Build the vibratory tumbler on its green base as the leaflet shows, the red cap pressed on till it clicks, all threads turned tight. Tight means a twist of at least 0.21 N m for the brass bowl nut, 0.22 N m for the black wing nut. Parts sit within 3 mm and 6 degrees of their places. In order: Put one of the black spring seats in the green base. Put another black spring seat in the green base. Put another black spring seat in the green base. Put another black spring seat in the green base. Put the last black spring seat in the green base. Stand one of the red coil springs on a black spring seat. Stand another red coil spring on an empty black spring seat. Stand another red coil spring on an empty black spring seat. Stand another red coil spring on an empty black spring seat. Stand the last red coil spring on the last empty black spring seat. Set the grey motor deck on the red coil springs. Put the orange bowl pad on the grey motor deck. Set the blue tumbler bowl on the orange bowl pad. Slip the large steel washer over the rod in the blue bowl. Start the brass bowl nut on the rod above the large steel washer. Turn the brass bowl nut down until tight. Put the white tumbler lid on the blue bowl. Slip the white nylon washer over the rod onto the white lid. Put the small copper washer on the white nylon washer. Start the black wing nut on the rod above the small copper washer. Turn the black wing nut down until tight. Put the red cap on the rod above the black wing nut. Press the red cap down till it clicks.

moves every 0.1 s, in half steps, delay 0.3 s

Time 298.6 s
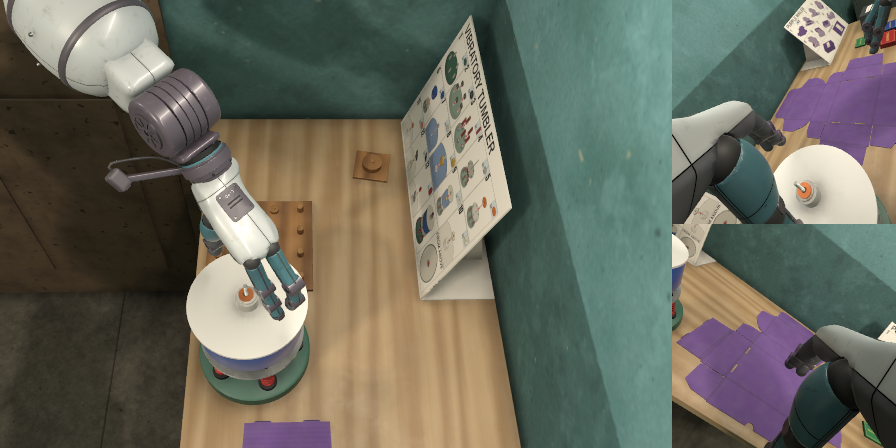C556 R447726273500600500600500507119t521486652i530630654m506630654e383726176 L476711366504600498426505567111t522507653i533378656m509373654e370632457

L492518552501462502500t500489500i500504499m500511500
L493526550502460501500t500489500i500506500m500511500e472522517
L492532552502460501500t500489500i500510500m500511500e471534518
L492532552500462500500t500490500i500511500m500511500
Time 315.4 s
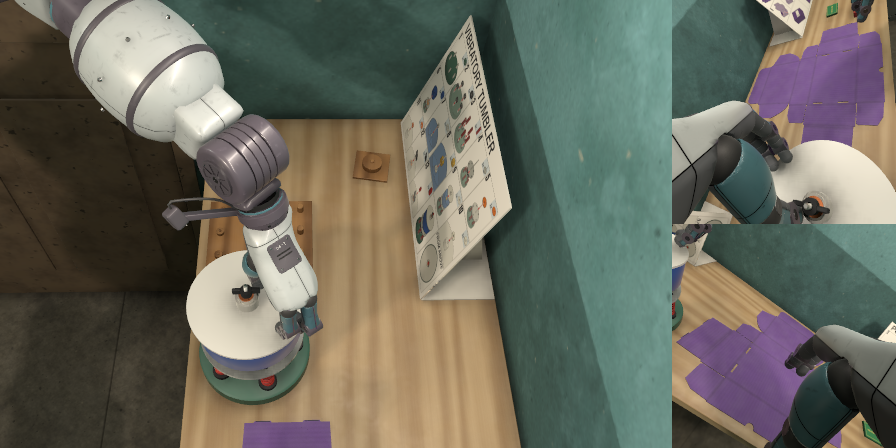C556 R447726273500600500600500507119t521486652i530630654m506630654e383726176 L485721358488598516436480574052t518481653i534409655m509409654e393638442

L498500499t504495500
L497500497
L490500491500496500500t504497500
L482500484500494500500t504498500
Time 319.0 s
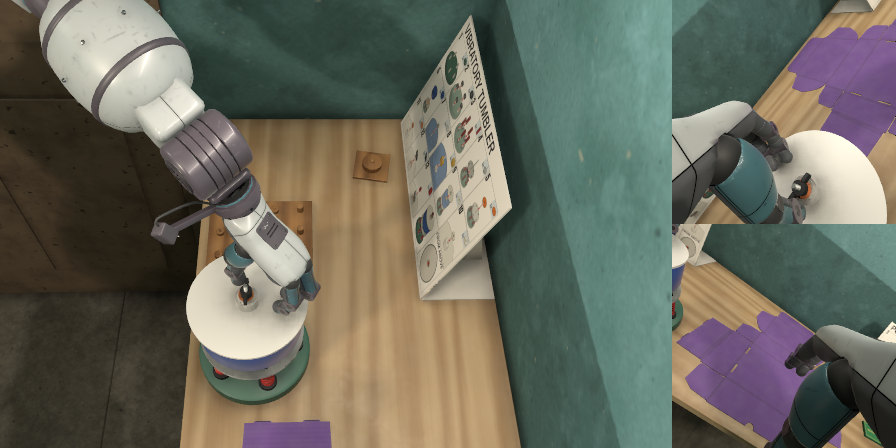C556 R447726273500600500600500507119t521486652i530630654m506630654e383726176 L482722367483598509410481540051t523480654i534409655m509409654e385634447

Lt498494500
Lt499494500
Lt500494500
Lt500494499
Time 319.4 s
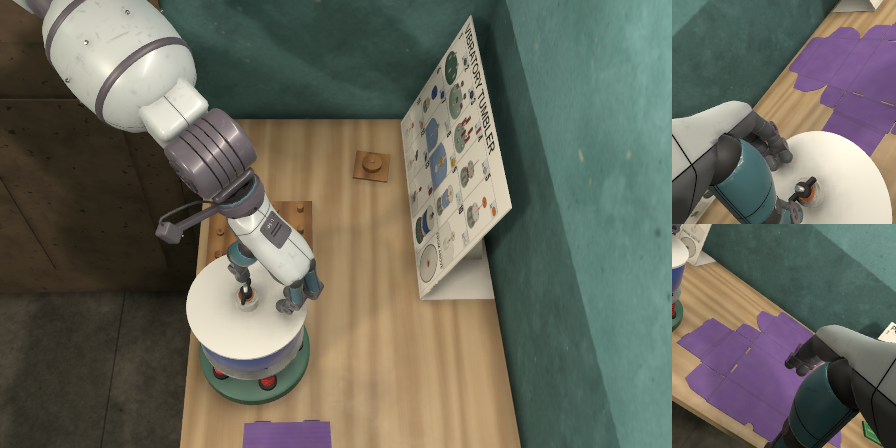C556 R447726273500600500600500507119t521486652i530630654m506630654e383726176 L482722367483598509410481539050t520479653i534409655m509409654e385634447

Lt501495499
Lt501495499
hold
L500500500501498498500t501498500i500503500m500502500
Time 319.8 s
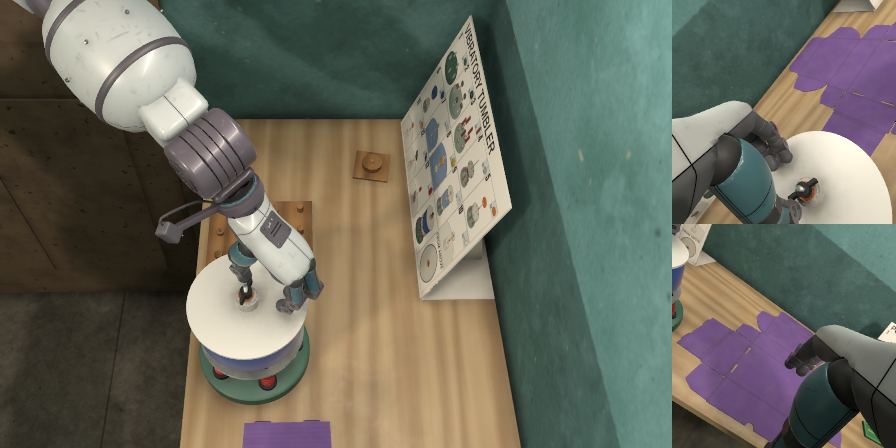C556 R447726273500600500600500507119t521486652i530630654m506630654e383726176 L482722367483598509410481539047t520476653i534409655m509409654e385634447

L494498498499496496500t501500500i500506499m500504500
L490496497498492493500m500504500
L487496496496490493500i500505500m500504500
L484496497497488491500m500504500
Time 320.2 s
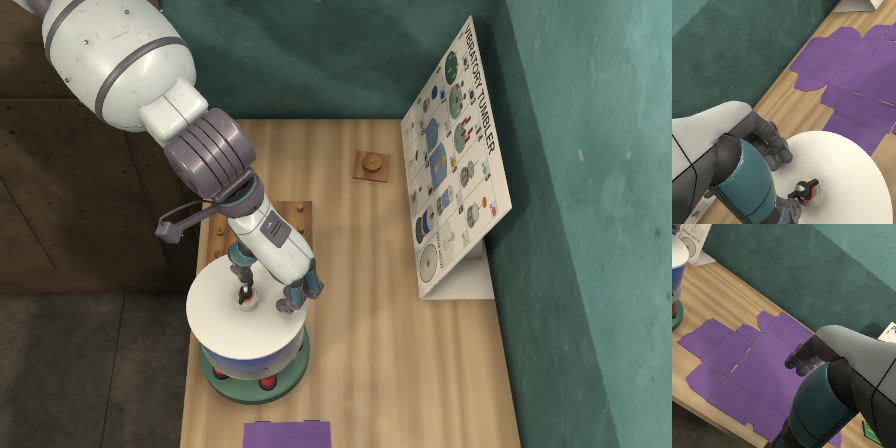C556 R447726273500600500600500507119t521486652i530630654m506630654e383726176 L482722367484598509410481538045t520475653i534410655m509410654e385634448

L484496499497488491500t501498500i500499500m499500500e479496514
L484496497497488491500t501491499i499502499m500503499
L484496497497488491500t500497500i500501500m500502500
L484498497497488491500t500496500
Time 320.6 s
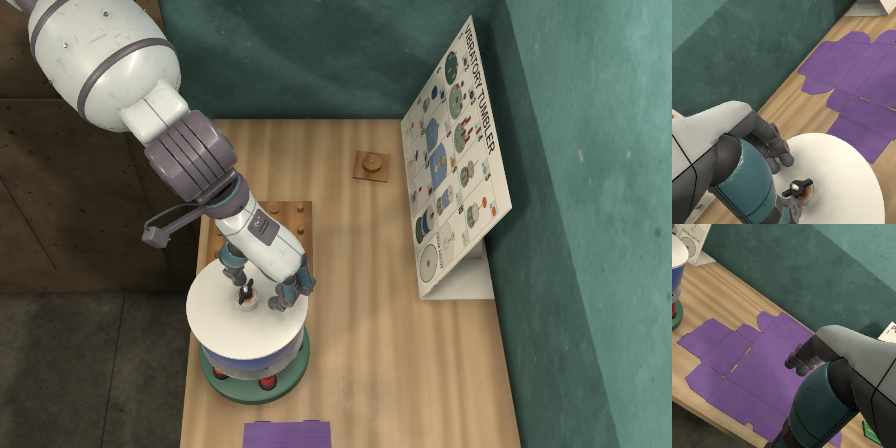C556 R447726273500600500600500507119t521486652i530630654m506630654e383727176 L479721366489599506406488532039t521475653i534416655m509415654e381634451

L484498497499488491500t500501501i500498501m500499501
L484498497499490491500t501493499i500502499m500502499
L488496498499492491500t500499500i500501500m500501500
L492498500498494493500i500501500m500500501
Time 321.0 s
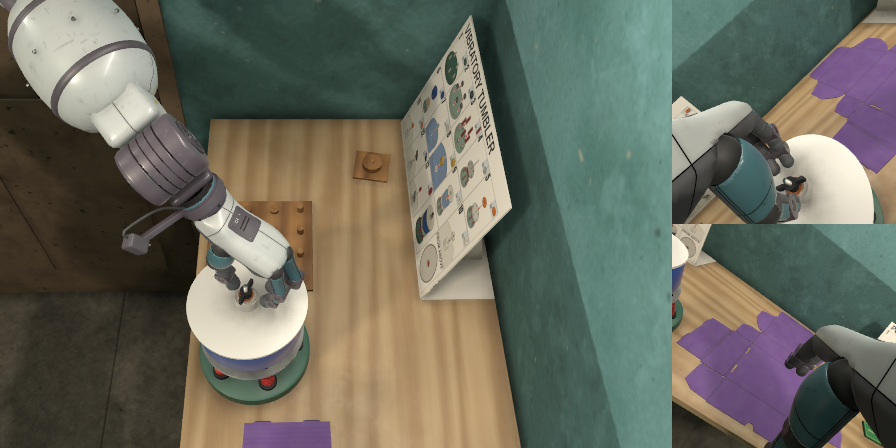C556 R447726273500600500600500507119t521486652i530630654m506630654e383727176 L476720366496600502403496523033t521470653i534416655m509417654e377636453

L496498499t500495499i500503500m500502500
Lt500500501i500499500m500499500
Lt500497500i500502500m500502499
Lt499502501i500498500m500499500
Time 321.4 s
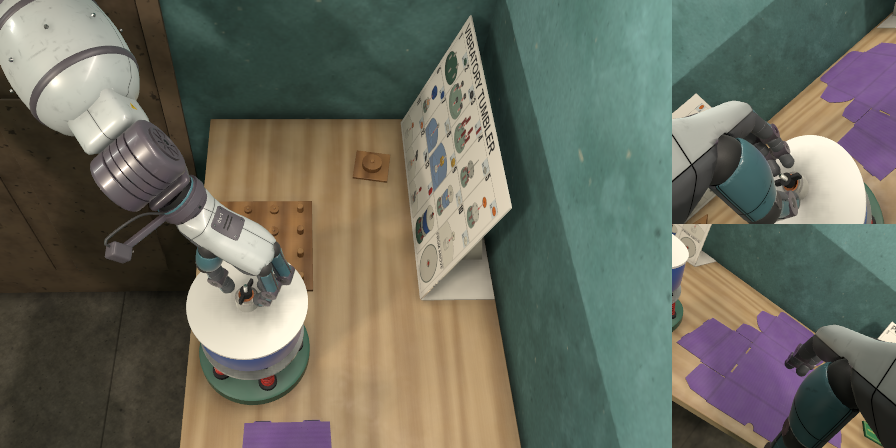C556 R447726273500600500600500507119t521486652i530630654m506630654e383727176 L474719365502600501402501518031t522468653i534417654m509417655e374637455

Lt500499500i500501500m500501500
Lt500496500i500504500m500504500
Lt500495500i500504500
Li500504500m500504500
Lt500496500i500504500m500504500
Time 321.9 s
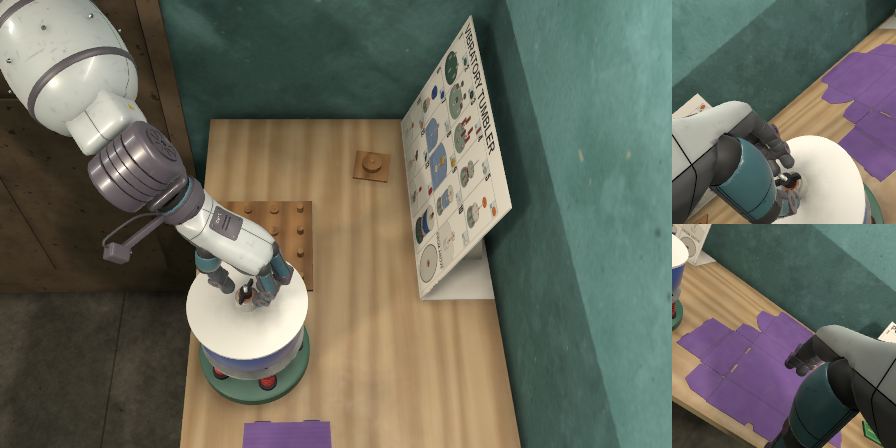C556 R447726273500600500600500507119t521486652i530630654m506630654e384727176 L474719365501600501402501518027t522466653i534418654m509418654e374637455

Lt500496500i500504500m500504500
Lt500496500i500505500m500504500
Lt500496500i500505500m500504500
Lt500496500i500505500m500499500
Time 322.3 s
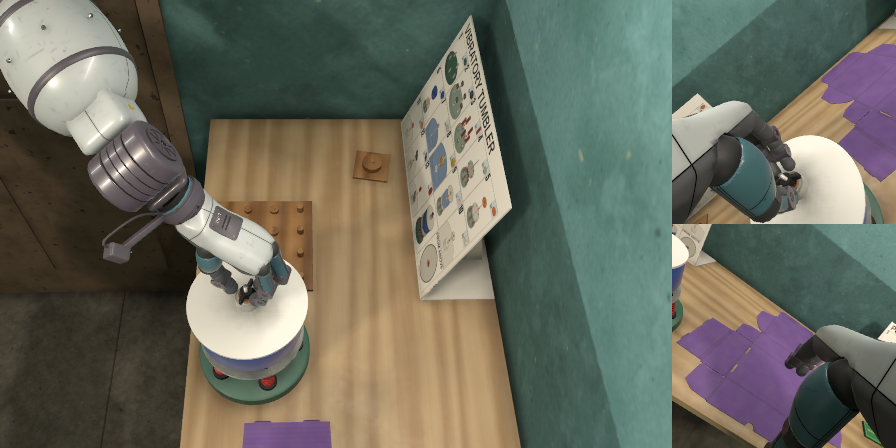C556 R447726273500600500600500507119t521486652i530630654m506630654e384727176 L474719365501600501402501518016t522460653i534424655m509423654e374637455

Lt499500500i500501500m500501500
Lt501486495i499506497m499507497
Lt503473489i497513495m499514494
L500502500500506500500t505464483i496518492m498518491
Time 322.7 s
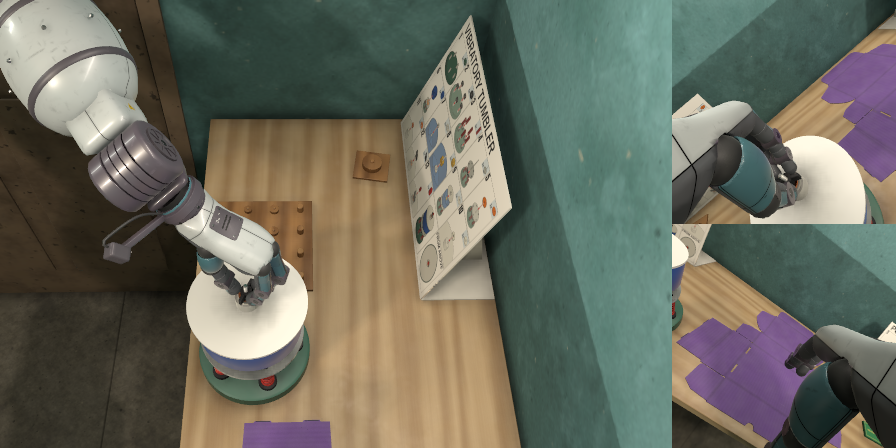C556 R447726273500600500600500507119t521486652i530630654m506630654e384727176 L474719365502600501402501518010t522457654i534428655m509425654e374637455

L501500502500528500500t504466484e488494507
L501500504500550500500m499517492
L503500505500558500500t503467485e491480501
L503500503500558500500i497518493
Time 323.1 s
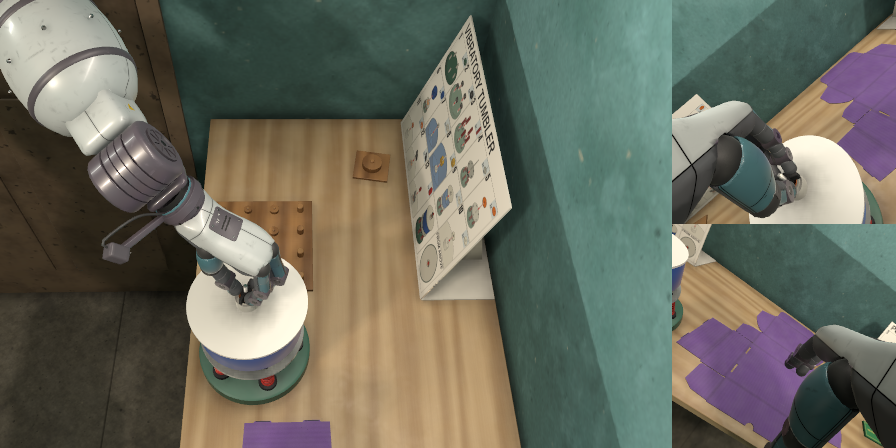C556 R447726273500600500600500507119t521486652i530630654m506630654e383726176 L474720365501600501402501522005t522454652i533429654m508427654e374637456

L503500503500556500500t501468485i497520492m499514493
L504500501499556502500e503526503
L504500501499558502500e513554500
L504500499498560499500e512572502
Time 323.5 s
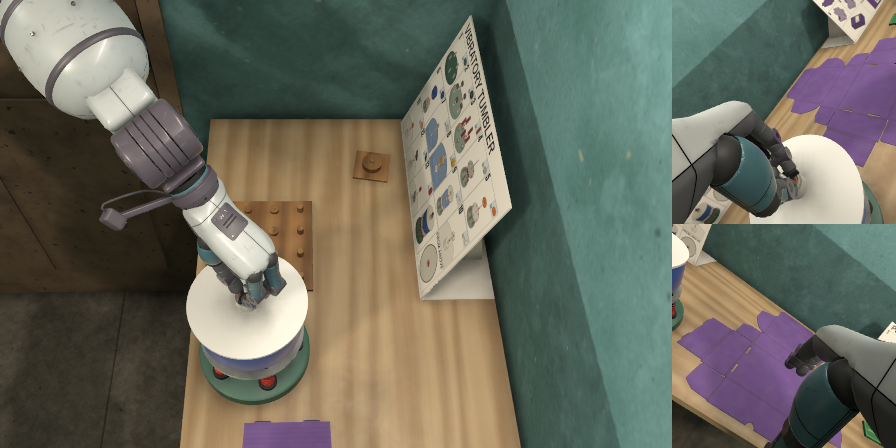C556 R447726273500600500600500507119t521486652i530630654m506630654e384727176 L474720365502600501420501560004t524453652i533427654m509430653e372635456

L504500499498560499500
L502500499500568500500t499467485m499512494
L502500499502578501500
L503500497499588502500
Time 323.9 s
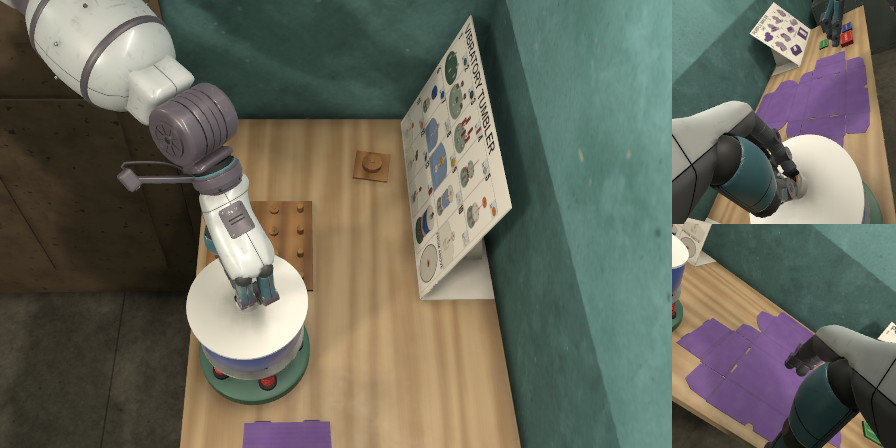C556 R447726273500600500600500507119t521486652i530630654m506630654e384727176 L474720366502600500451501587004t525453652i533427654m509430653e375647456

L503500497499598502500e578518442
L503500497502606501500
L502500494502610501500e592504417
L502500494504610501500t498468485i497522491e587494414
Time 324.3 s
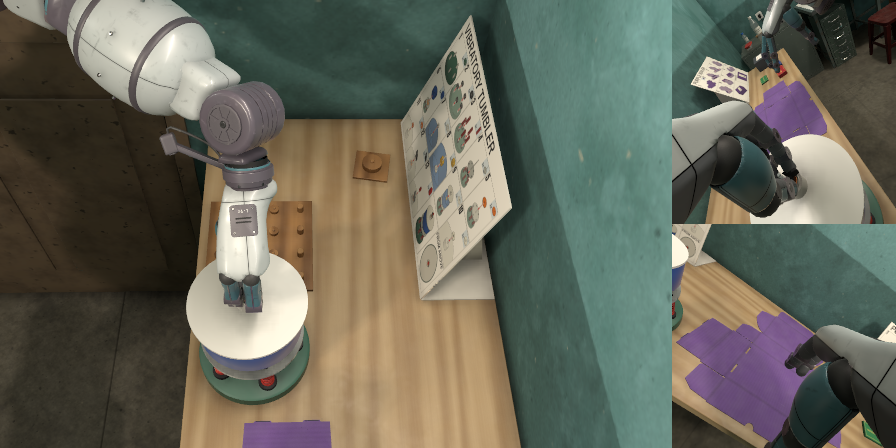C556 R447726273500600500600500507119t521486652i530630654m506630654e384727176 L475720366502600499508501600004t524453652i533427655m508431653e387653448

L499500496504594501500i497523491m500508495e571482425
L499500498504574501500
L498500499504544501500t495467485i497524490m500504498
hold
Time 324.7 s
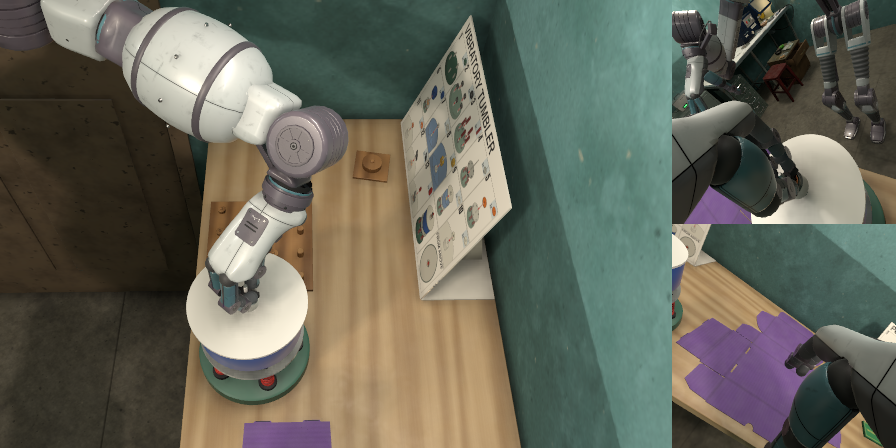C556 R447726273500600500600500507119t521486652i530630654m506630654e384727176 L475720365502600498575500566004t526454652i533425655m508434651e404652432

Lt493468485i498526489m500501500
hold
Lt496476490i498520493
Lt498491497i498507498
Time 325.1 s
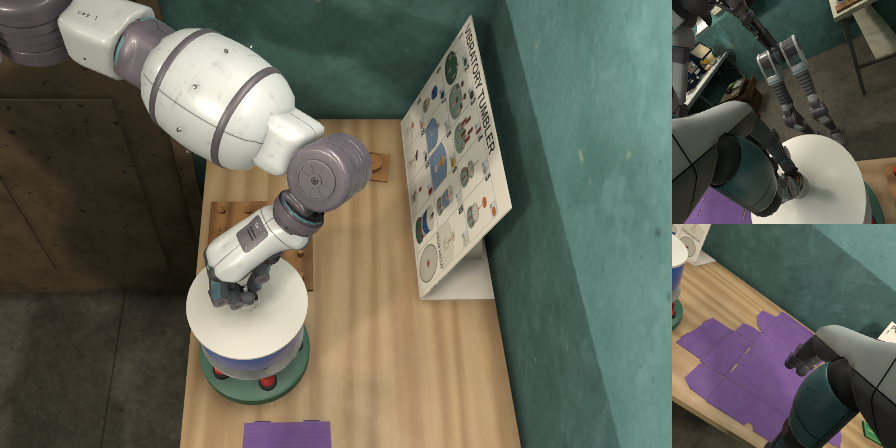C556 R447726273500600500600500507119t521486652i530630654m506630654e384727176 L475719364501600499589500546003t527453652i531424655m508436650e407651428

Lt501500500i498499500m500501499
Lt501501500i499499500m500500499
Li499498500m500499500
Lt500500499i499498500
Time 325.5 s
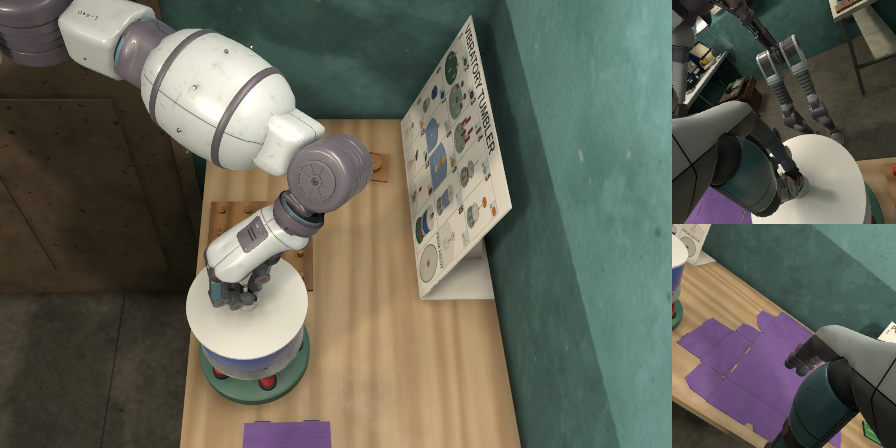C556 R447726273500600500600500507119t521486652i530630654m506630654e384727176 L475719364501600499589499545004t526454652i533424656m508435651e407651428

Lt500502500i499496500m500496501
Lt498507500i500494500m500489503
Lt496512500i501493499m501480504
Lt495513500i502492499m501475503
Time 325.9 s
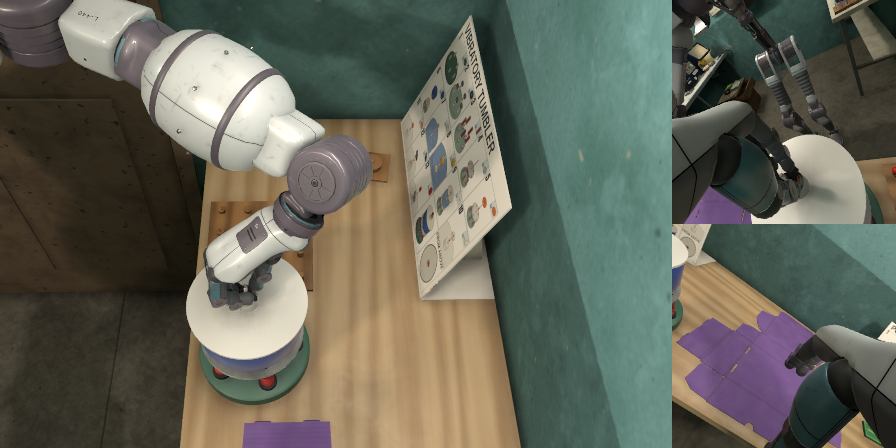C556 R447726273500600500600500507119t521486652i530630654m506630654e384727176 L475719364501600499589499545008t527457652i531421656m508435650e407651428

Lt497510501m501486502
Lt498505501i501497500m500495501
hold
hold
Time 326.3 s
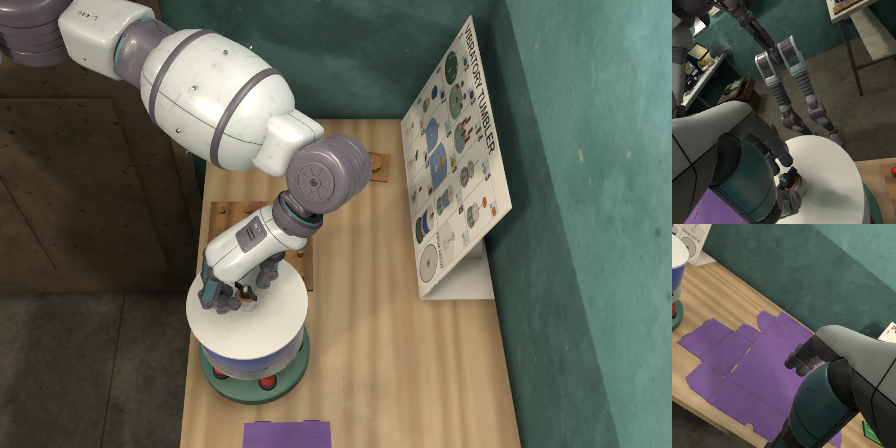C556 R447726273500600500600500507119t521486652i530630654m506630654e384727176 L475720365501600499590499545038t523470653i533412655m509411654e407651428

L500498500
L500490500
L500478500e500484500
L500470500e500480500
L500466500e498484501
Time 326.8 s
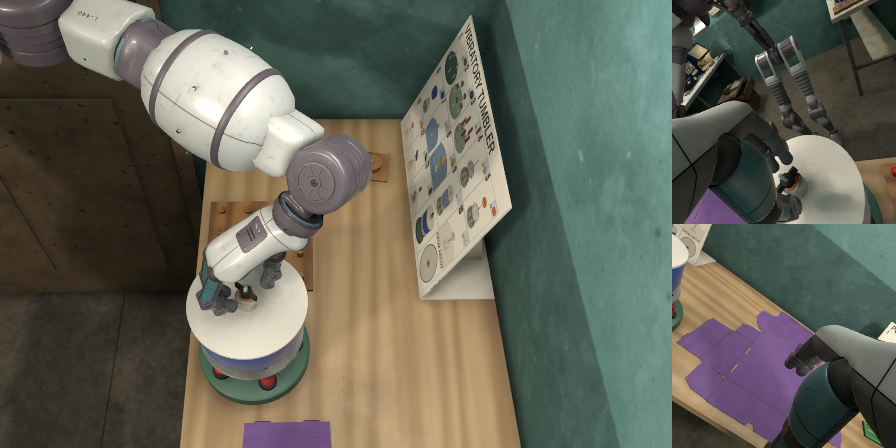C556 R447726273500600500600500507119t521486652i530630654m506630654e384727176 L475719365501600499590499545040t522472654i533411655m509411654e407651428

L500474500e501488498
L500480500
hold
L500498500
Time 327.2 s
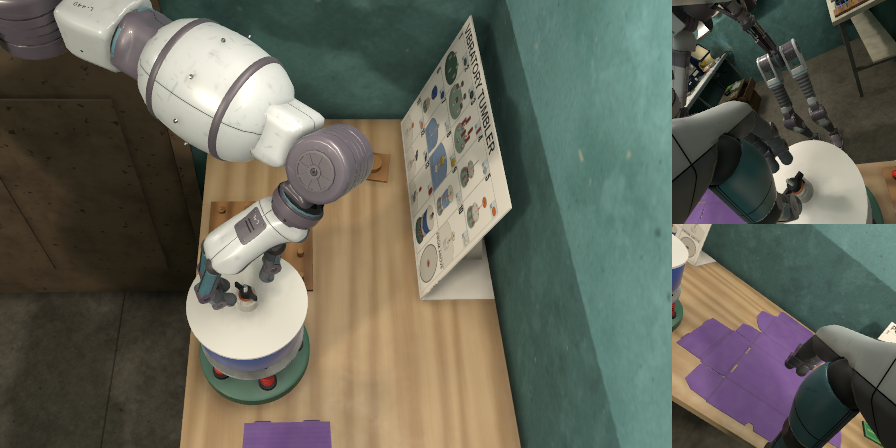C556 R447726273500600500600500507119t521486652i530630654m506630654e383727176 L475713365501600499590499544040t522472654i533411655m509411654e407647428

hold
hold
hold
Lt499505500i499494501m500505497
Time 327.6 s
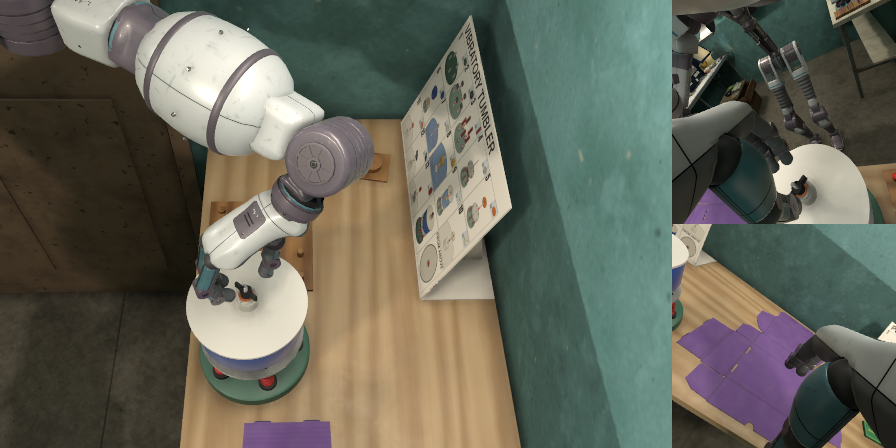C556 R447726273500600500600500507119t521486652i530630654m506630654e383726176 L475711365501600499590499545040t522472654i533411655m509411654e407647428

Lt499517502i496481503m499520484
Lt499531501i495468501m499532463
Lt500535498i493471498m500528452
Lt501525496i493479495m501513462
Li494490496m501502476
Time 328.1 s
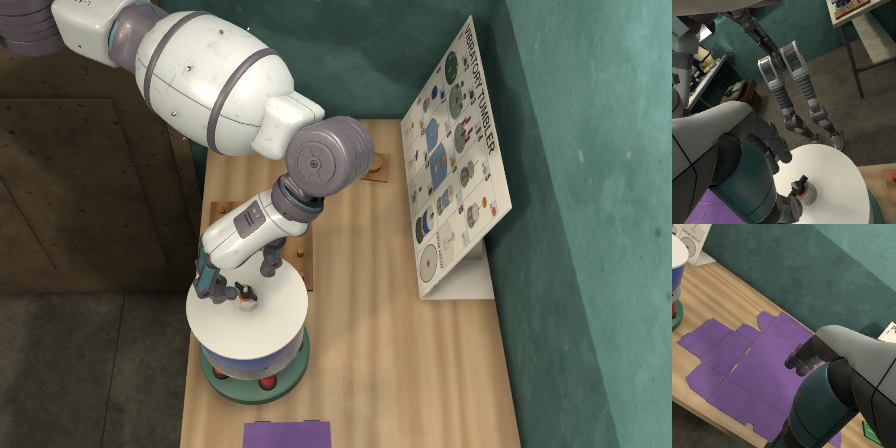C556 R447726273500600500600500507119t521486652i530630654m506630654e383726176 L475711365501600499590499545050t521483655i531398657m508425644e407647428

Li496493497m500500489
Lm500500494
hold
Lt500493501i500502500
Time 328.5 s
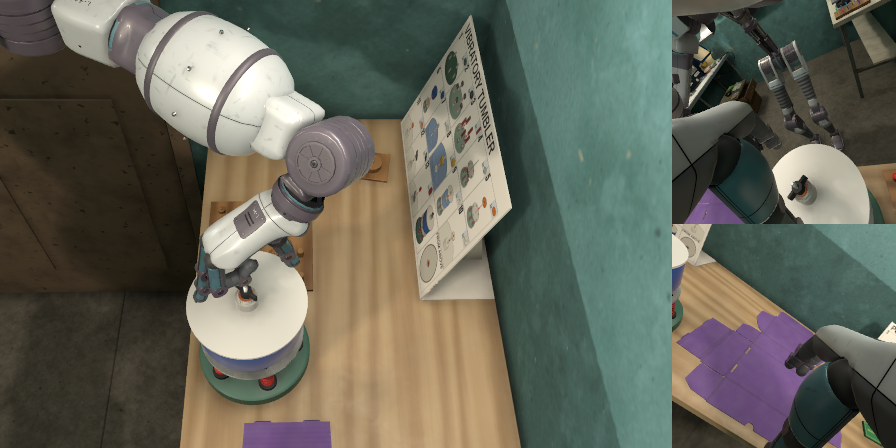C556 R447726273500600500600500507119t521486652i530630654m506630654e383726176 L475711365501600499590499545082t522513652i523376655m508445597e407647428

L498502506500494500500t500490501i500505500
L495502511500484500500t500488501i500507500
L490504518500474500500t499489501i499506499
L487506521498466499500t499489500
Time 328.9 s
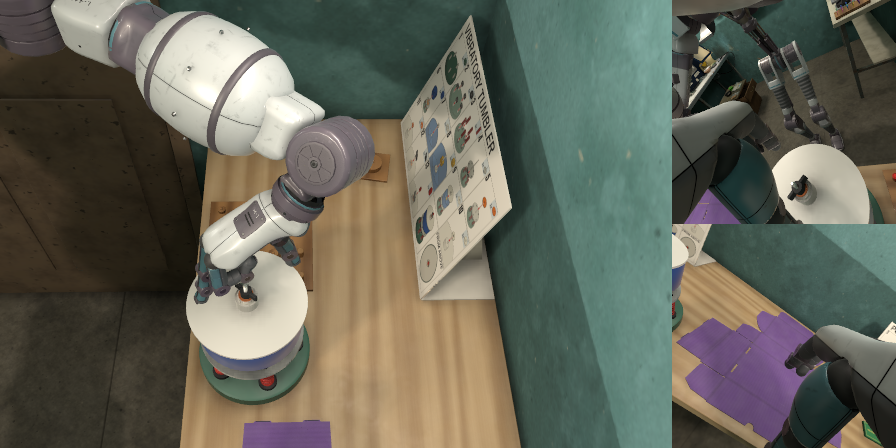C556 R447726273500600500600500507119t521486652i530630654m506630654e383726176 L475711365501600499589499546073t522508653i522382656m508446593e406647429

L486508525498462501500t500488500i500505499e462504543
L486508525498462501500t500489500i500507499e457500543
L486506525498462499500t500489500i500509500
L486506525500460500500t500490500i500510500
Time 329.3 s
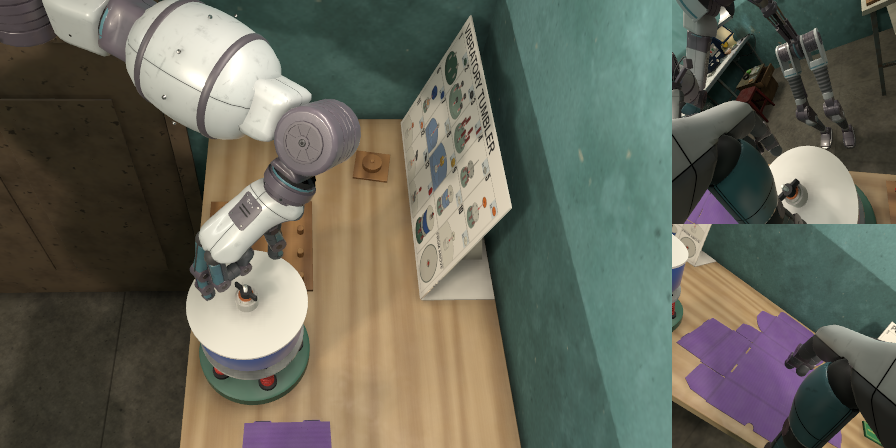C556 R447726273500600500600500507119t521486652i530630654m506630654e383727176 L472713369501600499576500565056t521494653i521389655m508446593e400648436

L486508525500460500500t500490500i500511500
L486508525498460499500t500491500i500511500
L486506525498460499500t500491500i501511500e448500541
L486508525498462499500t500491500i501511500e448498539
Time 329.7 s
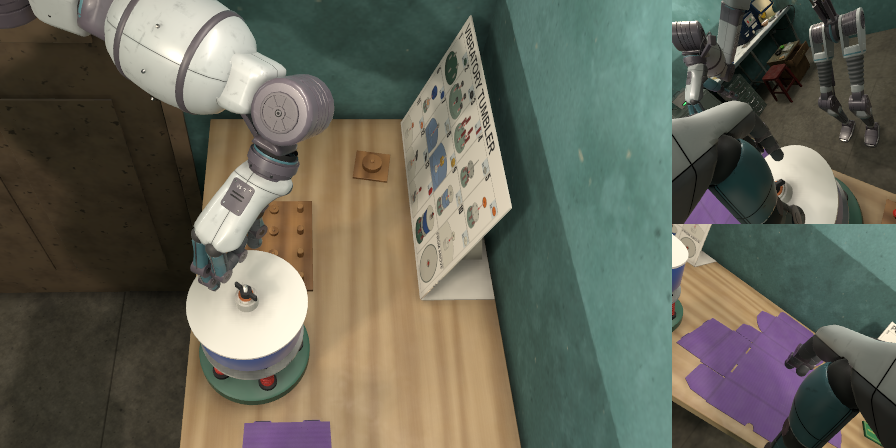C556 R447726273500600500600500507119t521486652i530630654m506630654e383727176 L470714374501600500554499584037t521481653i521401655m508446593e390649445

L486506525498462499500t500491500i501511500e447500536
L486508525498460499500t500492500i500506500e445502536
L488504526498460499500t500497500i500505500
L484510524500462500500i500501500
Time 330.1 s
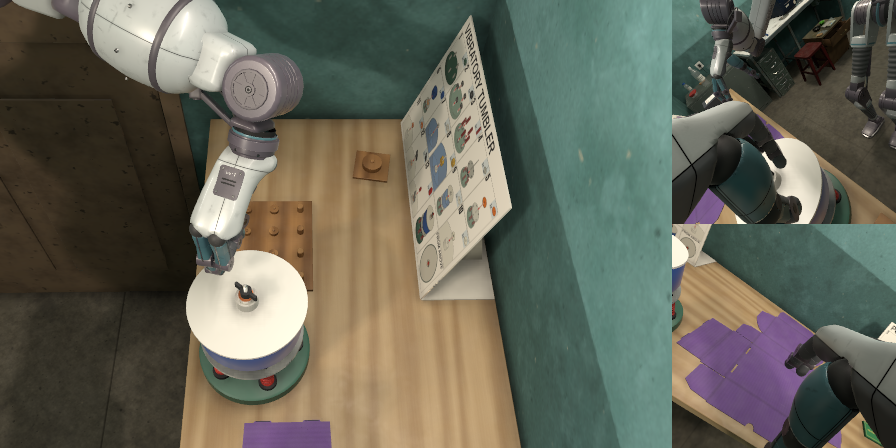C556 R447726273500600500600500507119t521486652i530630654m506630654e383727176 L467716380501600500527500596020t521470653i523414655m508446593e379649453

L486508525501462498500t501493498i502510498m500500499
L486508525499462498500t500499500i500501500m500500501
L486508525498460499500t500497499i500504499m501500500
L486508525498460499500t499501501i499496501m500500501e444498525
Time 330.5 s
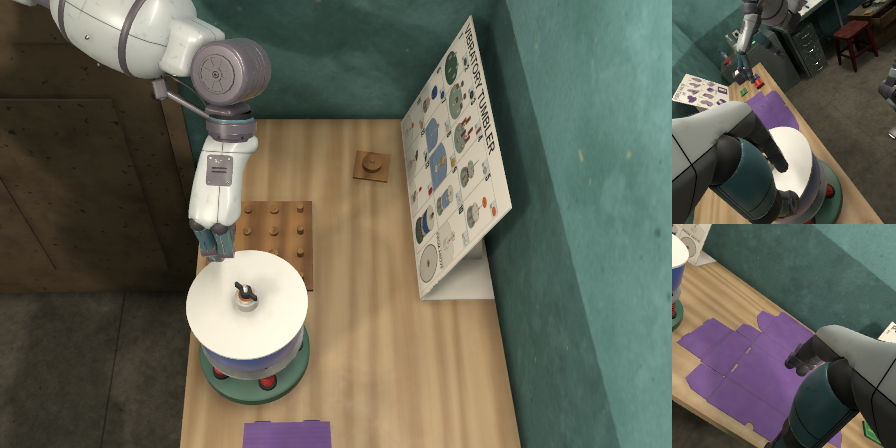C556 R447726273500600500600500507119t521486652i530630654m506630654e383727176 L464717385501600500498500600013t521466653i523420655m508446593e368650460

L486506525500462500500e447494522
L486508525500462500500e448498520
L486506525501460498500e449500518
L486508525501460498500e447502517
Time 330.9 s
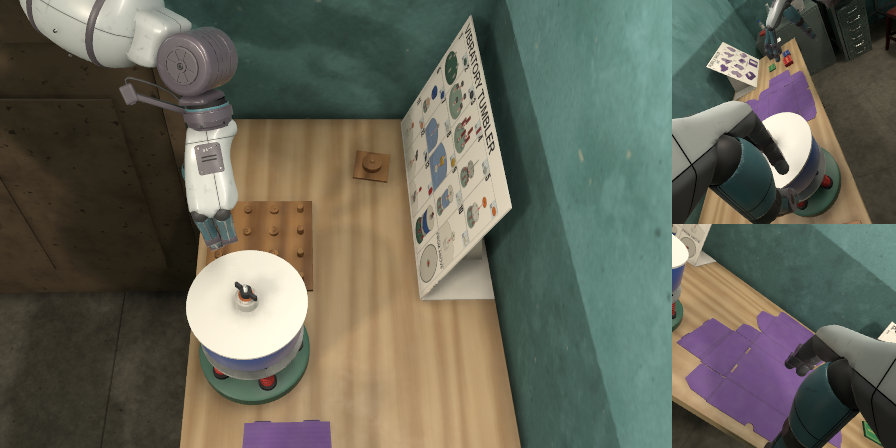C556 R447726273500600500600500507119t521486652i530630654m506630654e383727176 L461719390501600500470500595011t521464653i523420655m509446593e357650465

L486506525499462498500e452502514
L487506523499464498500
L487514521500466500500
L490514518500472500500
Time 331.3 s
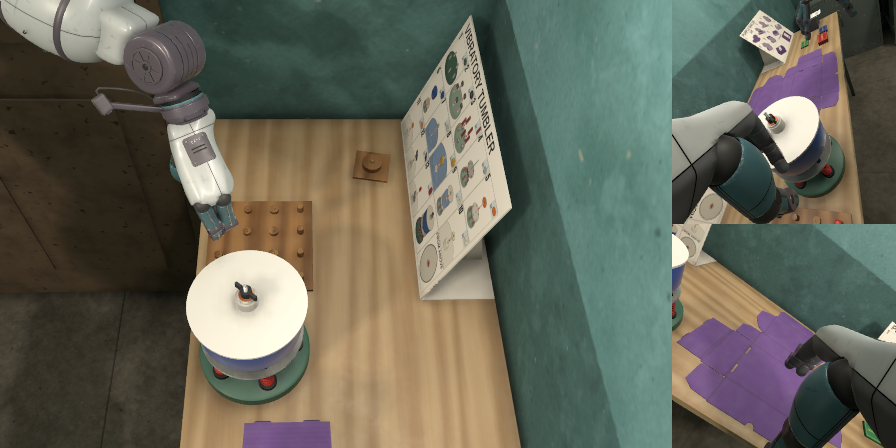C556 R447725273500600500600500507119t521486652i530630654m506630654e384726176 L458720396502600500443501582011t521464653i523419655m508446593e346649468

L493532510500482500500
L496546505
L499540502
L502528501
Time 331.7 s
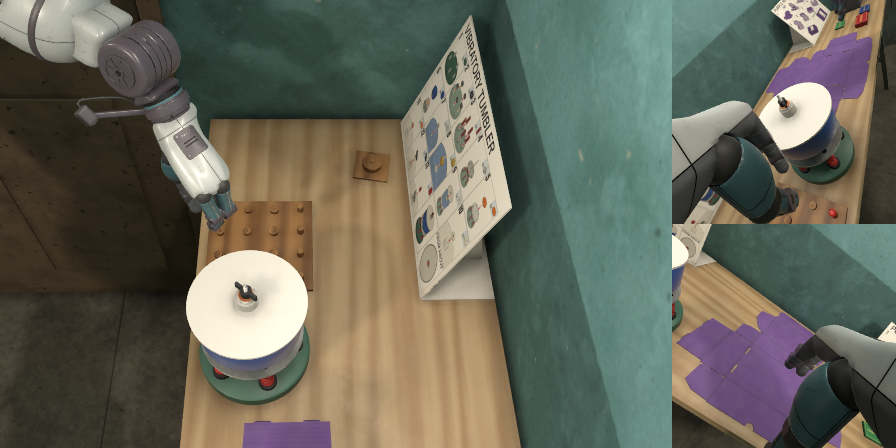C556 R447726273500600500600500507119t521486652i530630654m506630654e384727176 L456724400502600500428501569011t521464653i523419655m508446593e339651470

hold
hold
L498500499
hold
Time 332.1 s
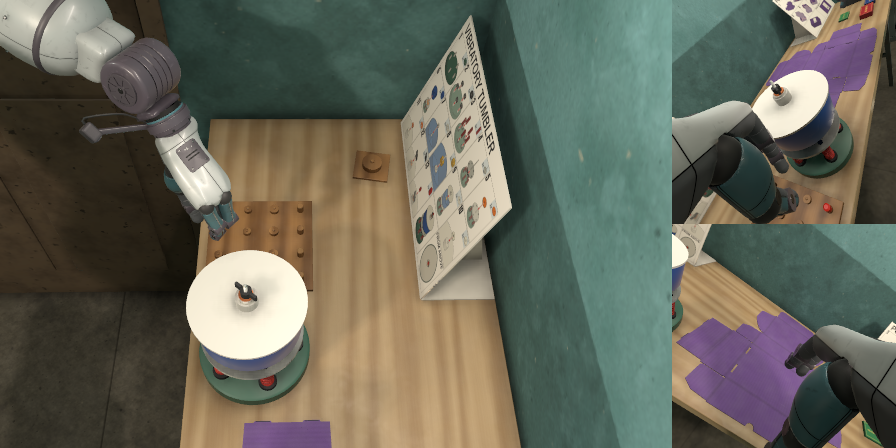C556 R447726273500600500600500507119t521486652i530630654m506630654e384727176 L456731400502600500427501569011t521464653i523419655m508446593e340652470

hold
hold
L502520501500498500500
L502540501
L500564500e518504495
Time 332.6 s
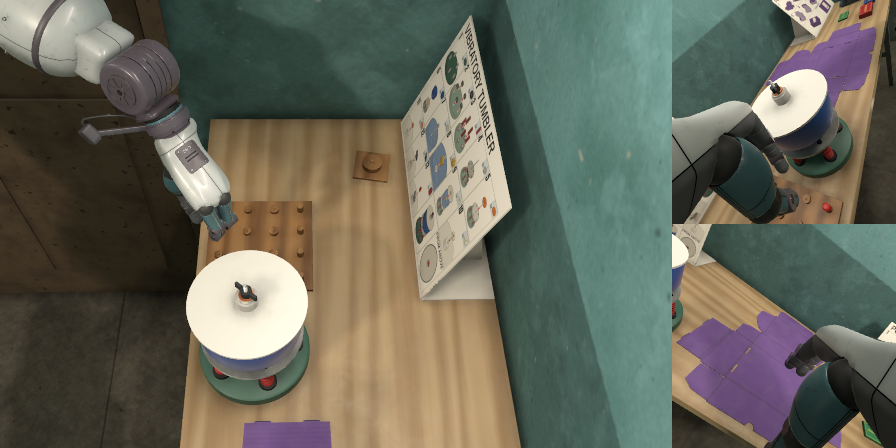C556 R447726273500600500600500507119t521486652i530630654m506630654e384727176 L456731400502600500427501569011t521464653i523419655m508446593e340652470

L502576501502500501500e518508495
L500582500e521518494
L498584499e521520494
L498582499e523516494
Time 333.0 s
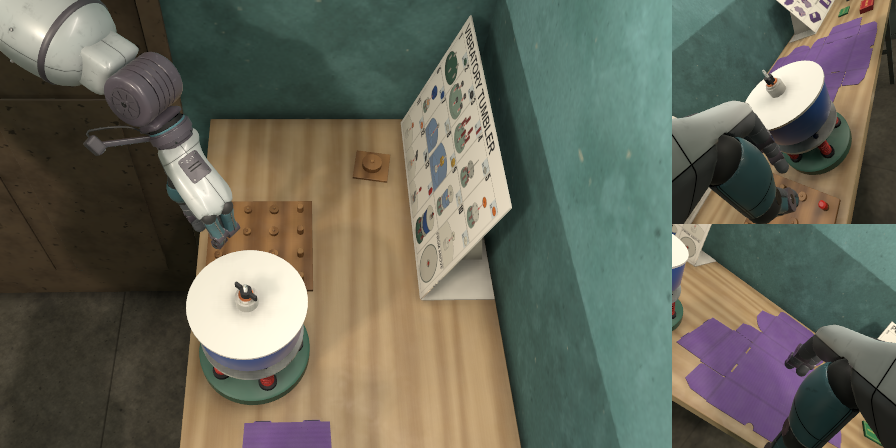C556 R447726273500600500600500507119t521486652i530630654m506630654e384727176 L456741400501600501427501568011t521464653i523419655m508446593e343654469

L500574500
L500566500
L500554500
L498540499
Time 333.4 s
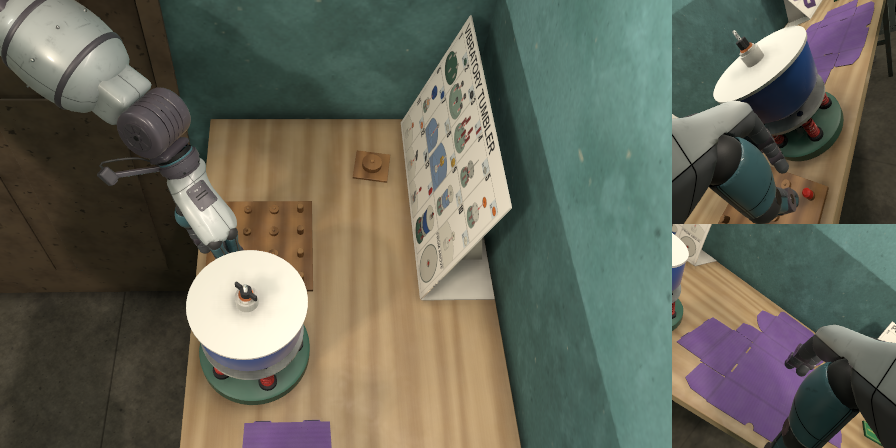C556 R447726273500600500600500507119t521486652i530630654m506630654e384727176 L456758400501600501427500568011t521464653i523419655m508446593e349658468

L498526499
L500512500
hold
hold
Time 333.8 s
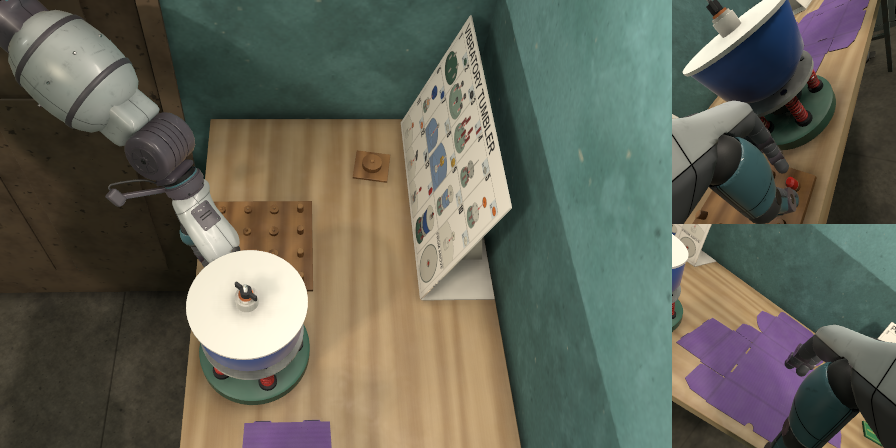C556 R447726273500600500600500507119t521486652i530630654m506630654e384727176 L456769400501600501427500568011t521464653i523419655m508446593e351661467

hold
L498500501
hold
L498500501
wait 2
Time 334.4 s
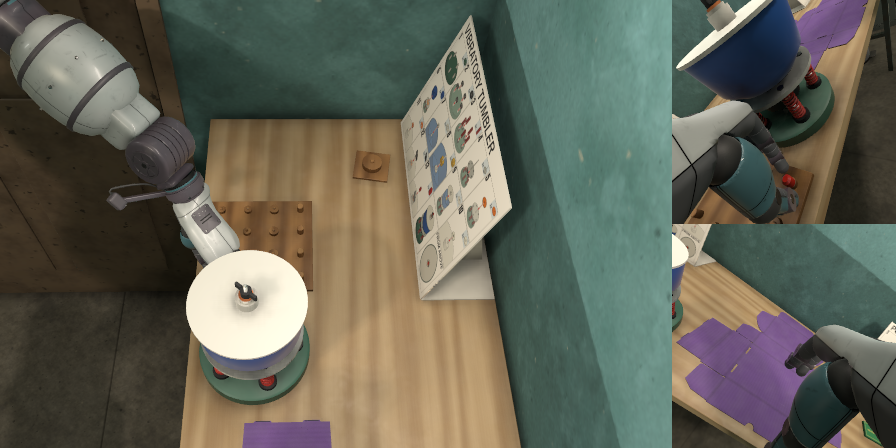C556 R447726273500600500600500507119t521486652i530630654m506630654e384727176 L456770400501600501427500568011t521464653i523419655m508446593e351661467

hold
Lt500495500i500504500
Lt501494500i501505500
Lt501494500i501506500
Lt500495500i501506500
Lt500495500i501505500
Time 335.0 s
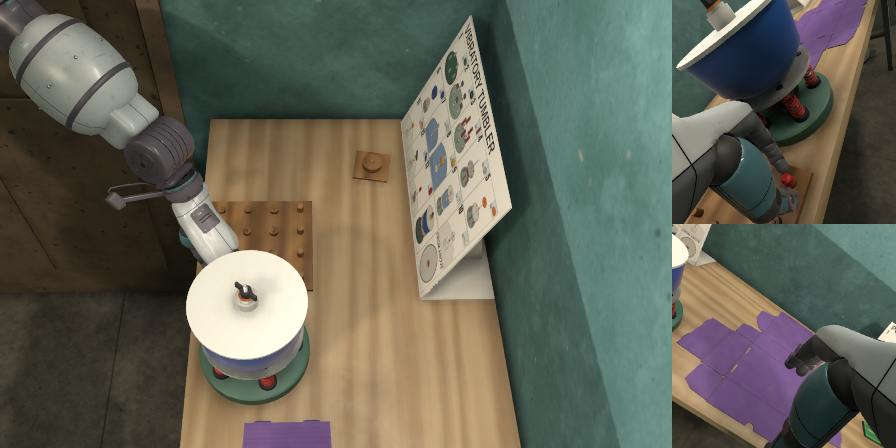C556 R447726273500600500600500507119t521486652i530630654m506630654e384727176 L456770400501600501427500568008t521462654i523421655m508446593e351661467

Lt500499500i500501500
Lt500496498i500504498m500500498
L500500500t501493497i501508497m500501496
L500490500
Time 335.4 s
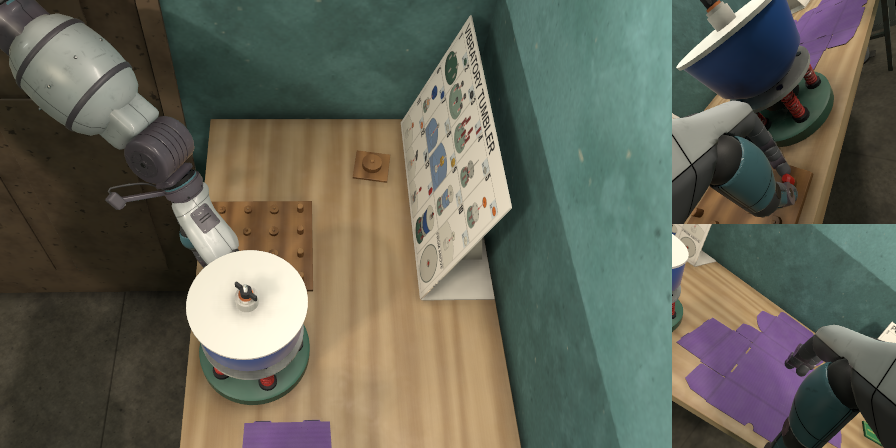C556 R447726273500600500600500507119t521486652i530630654m506630654e384727176 L456770400501600501427500568001t521457654i524426656m508446593e351661467

L500470500m500500496
L500448500m500500496
L500432500m500500496e481476507
L500418500m500500496e477474508
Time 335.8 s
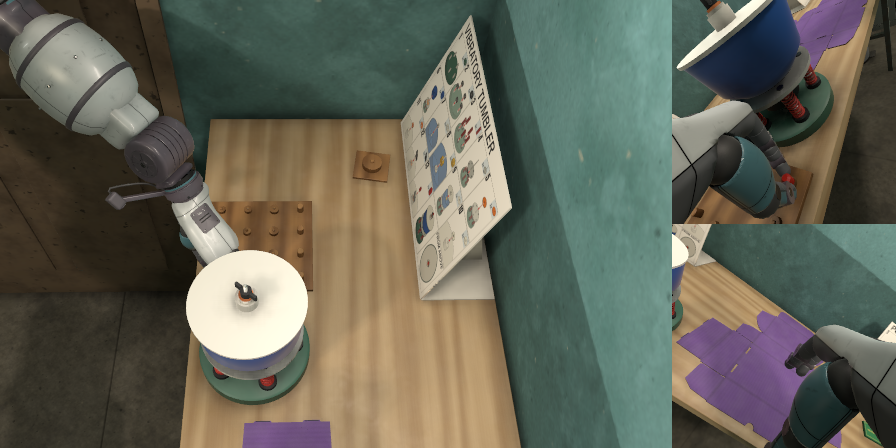C556 R447726273500600500600500507119t521486652i530630654m506630654e384727176 L456768400501600501427500568000t522456653i524427655m508446590e350660467

L502402499e472474508
L504394495m500500496e479474506
L507392490499504502500
L516398476499514502500m500500496
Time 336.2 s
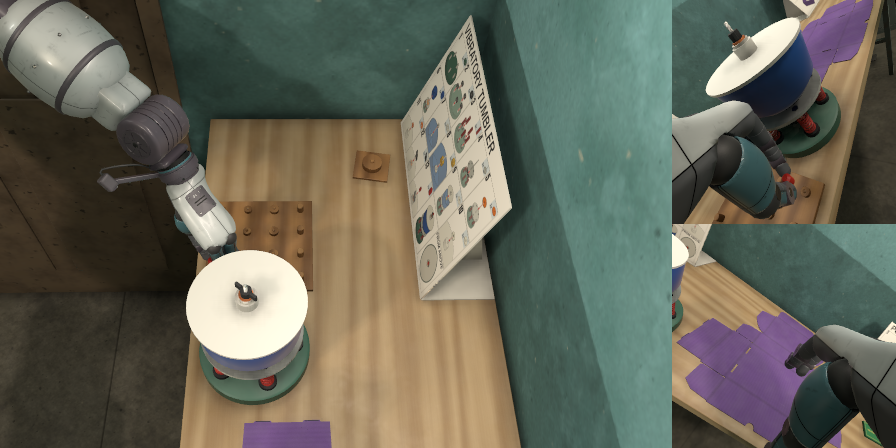C556 R447726273500600500600500507119t521486652i530630654m506630654e383726176 L456752400502600501427500568000t522456653i524427655m509446585e344655469

L527404458500522500500
L535420442500528500500
L541432429499534502500m500498498e577476473
L542442423499538502500e588476466
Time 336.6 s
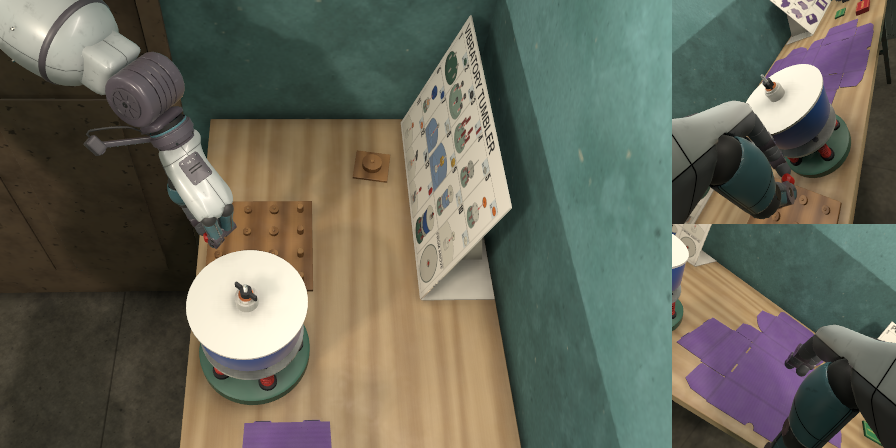C556 R447725273500600500600500507119t521486652i530630654m506630654e384727176 L458730396502600501431501573000t522456653i524427655m509446581e346651469

L544446424500536500500e589478462
L538460430500534500500e583488463
L536464438500530500500e572488463
L530476449500524500500
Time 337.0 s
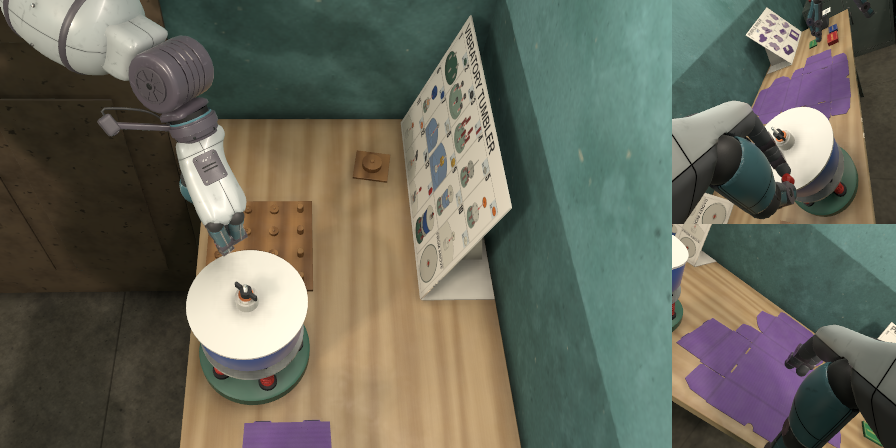C556 R447725273500600500600500507119t521486652i530630654m506630654e383726176 L466716381502600501452500588001t522456653i524427655m509444578e363646462

L524494457499520502500
L516510469498516501500
L512512483498508499500
L504512493500504500500
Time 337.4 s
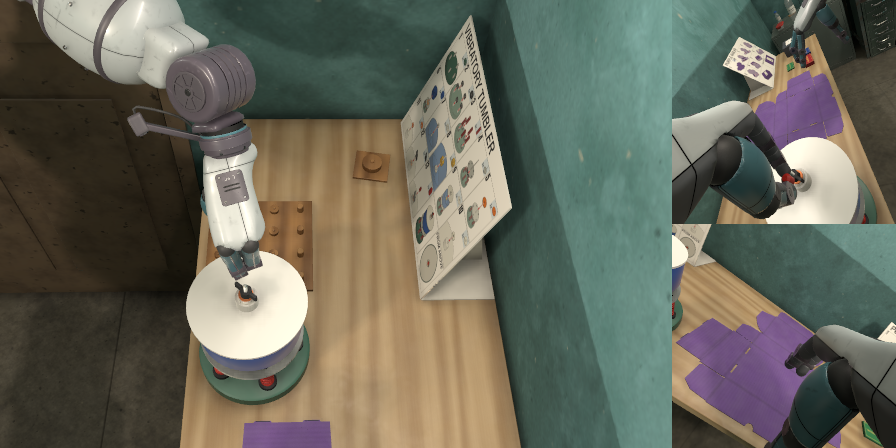C556 R447726273500600500600500507119t521486652i530630654m506630654e383726176 L473709369502600501471500596001t522456653i524427655m509444578e376645455

hold
hold
hold
hold
